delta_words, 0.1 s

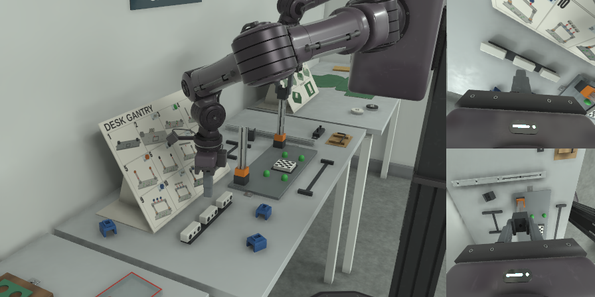R 217 396 1477, 0 100 0, 89 0 -46, 32. L -28 526 970, 1 100 0, 13 0 99, 0. Base. Camera 1399, 1 39 92, 100 -2 0

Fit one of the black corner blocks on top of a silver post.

R right 1 down 9 near 1 close 31 L right 0 B500500500
